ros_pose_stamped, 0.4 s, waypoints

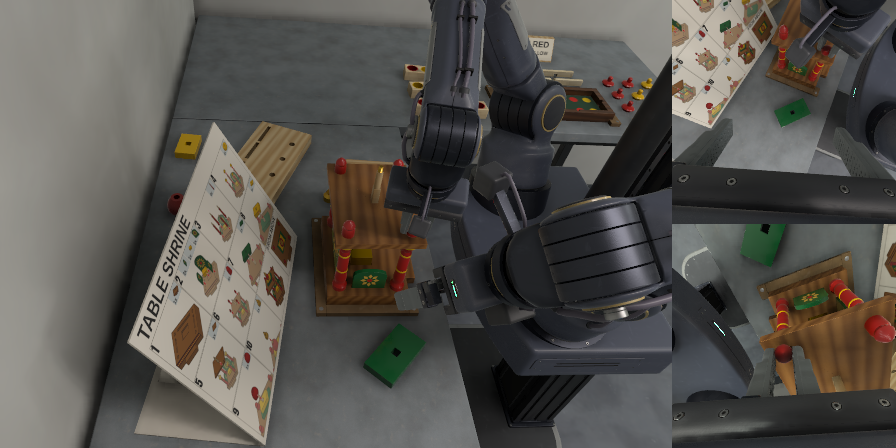R 315 67 1005, -6 -24 -97, 97 -25 0, 18. L 333 275 1125, 17 -50 -85, -95 -31 0, 110. Base. Camera 532 621 1587, -11 -69 -72, -99 6 10
right_pose: {position: {x: 0.3153, y: 0.0669, z: 1.0047}, orientation: {x: 0.784, y: 0.608, z: -0.099, w: 0.075}}
right_gripper: {position: 0.0180}
left_pose: {position: {x: 0.3334, y: 0.2747, z: 1.1246}, orientation: {x: 0.779, y: -0.565, z: 0.221, w: 0.159}}
left_gripper: {position: 0.1100}
base: {forward: 0.0000, left: 0.0000, turn_left: 0.000}

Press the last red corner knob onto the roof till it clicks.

right_pose: {position: {x: 0.3138, y: 0.0652, z: 0.9889}, orientation: {x: 0.784, y: 0.608, z: -0.099, w: 0.075}}
right_gripper: {position: 0.0004}
left_pose: {position: {x: 0.3327, y: 0.2746, z: 1.1248}, orientation: {x: 0.779, y: -0.565, z: 0.221, w: 0.158}}
base: {forward: -0.0002, left: 0.0001, turn_left: 0.000}
